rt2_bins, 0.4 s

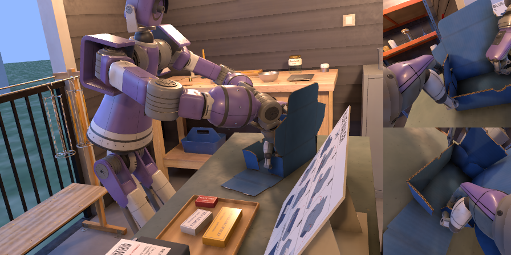R 542 -116 12, -8 -24 -97, 28 93 -25, 0, tips 20 33 107, 20 48 102, 6 45 62, -10 43 56. L 545 92 81, 40 -30 -87, -89 10 -44, 52, tips 16 1 124, 15 -89 126, 6 -43 73, -10 -40 65. Base. Camera 763 -1093 468, -43 86 -28, 90 41 -11

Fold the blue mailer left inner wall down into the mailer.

0 128 128 128 128 128 128 255 128 128 128 128 128 128 128 128 128 128 128 128 129 128 128 127 130 127 252 129 110 124 130 144 123 128 128 125 128 128 126 128 128 128
